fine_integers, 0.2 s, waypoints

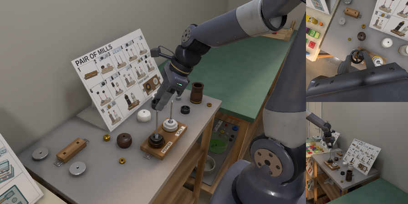R 424 -45 202, 34 31 -89, 65 -76 -2, 38. Base. Camera 95 489 648, 45 -68 -58, -83 -55 1
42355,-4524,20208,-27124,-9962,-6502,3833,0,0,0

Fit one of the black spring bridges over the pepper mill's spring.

42817,-4815,19458,-27189,-9884,-6532,0,-15,2,1
